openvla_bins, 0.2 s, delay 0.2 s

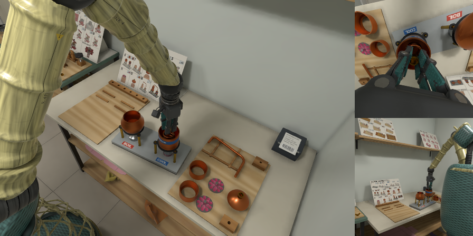R -35 37 941, -5 69 72, -49 -65 59, 18. Base. Camera 913, 5 -69 -72

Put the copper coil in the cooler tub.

128 128 128 128 128 128 77 128 128 128
